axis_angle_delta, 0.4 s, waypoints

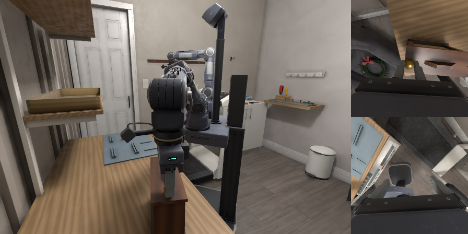R 388 -218 395, 0 0 -100, 0 -100 0, 110. L -27 800 208, 0 0 -100, 52 -86 0, 25. Base. Camera -165 1108 471, 35 -90 -25, -93 -36 0

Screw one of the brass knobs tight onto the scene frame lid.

right position: 0.0 0.0 0.0; rotation: 0.87 -0.49 -0.01 0.1
left position: 0.1 0.0 0.0; rotation: 0.00 -0.01 -1.00 52.5; gripper: 0.0
base: 0.0 0.0 0.0
